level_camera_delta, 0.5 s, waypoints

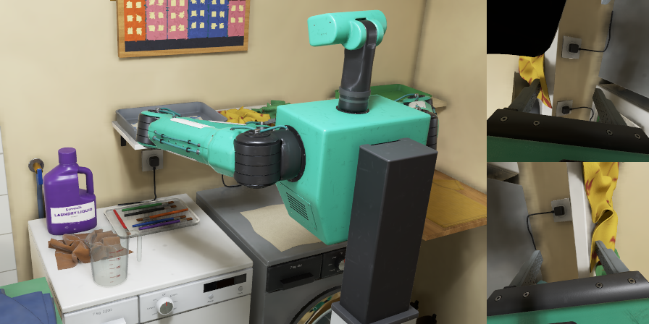R 132 704 2000, -56 41 72, -24 -91 33, 86. L 22 704 1912, -31 41 86, 13 91 -38, 85. Base. Camera 991, 2 38 93, 100 -5 0

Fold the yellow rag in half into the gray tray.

R510503483497500499499 L499502501498500500499 B500500500
